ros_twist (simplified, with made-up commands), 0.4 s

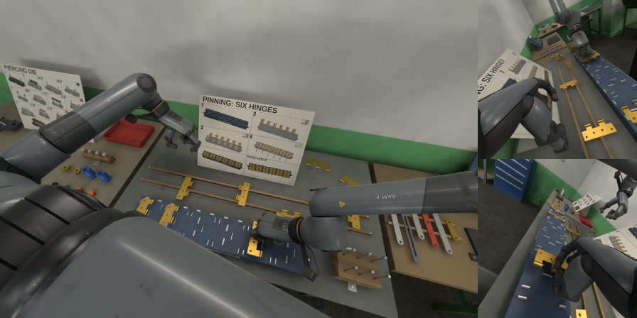R 272 22 67, -9 9 -99, 4 100 9, 0, tips 17 38 108, 25 55 110, 6 45 64, -13 42 57. L 399 380 177, -21 -6 -98, -36 93 2, 30, tips 17 -15 108, 27 -78 109, 6 -44 75, -13 -40 67. Base. Head 26 54. Camera 117 32 675, 53 26 -81, 44 -90 0

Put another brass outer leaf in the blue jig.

right_twist: {linear: {x: -0.006, y: 0.003, z: -0.014}, angular: {x: 0.01, y: 0.00, z: 0.08}}
right_gripper: {position: 0.000}
right_thumb: {thumb_x: 0.000, thumb_y: 0.000, thumb_z: 0.000}
right_index: {index_x: 0.000, index_y: 0.000, index_z: 0.000}
right_middle: {middle_x: 0.000, middle_y: 0.000, middle_z: 0.000}
right_ring: {ring_x: 0.000, ring_y: 0.000, ring_z: 0.000}
left_twist: {linear: {x: 0.000, y: 0.000, z: 0.000}, angular: {x: 0.00, y: 0.00, z: 0.00}}
left_gripper: {position: 0.030}
left_thumb: {thumb_x: 0.000, thumb_y: 0.000, thumb_z: 0.000}
left_index: {index_x: 0.000, index_y: 0.000, index_z: 0.000}
left_middle: {middle_x: 0.000, middle_y: 0.000, middle_z: 0.000}
left_ring: {ring_x: 0.000, ring_y: 0.000, ring_z: 0.000}
cmd_vel: {linear: {x: 0.000, y: 0.000}, angular: {z: 0.000}}
head: {pan: 0.00, tilt: 0.00}
